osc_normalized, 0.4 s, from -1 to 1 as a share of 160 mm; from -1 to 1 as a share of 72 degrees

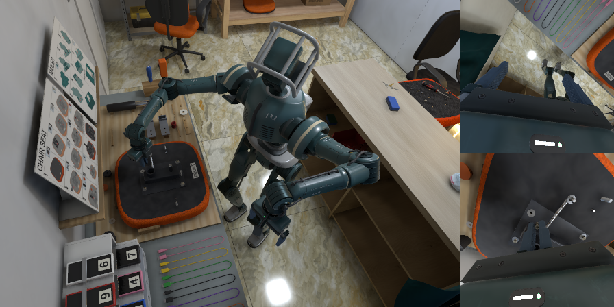R 552 -272 153, -1 0 -100, -94 -34 1, 10. L 449 367 385, 0 0 -100, 0 -100 0, 110. Base. Camera 850 553 1277, -45 -43 -78, -75 66 7

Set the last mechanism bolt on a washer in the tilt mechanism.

[0.080, -0.015, -0.065, 0.003, -0.001, 0.003, 1.00, 0.000, 0.000, 0.000, 0.000, 0.000, 0.000, -1.00, 0.000, 0.000, 0.000]
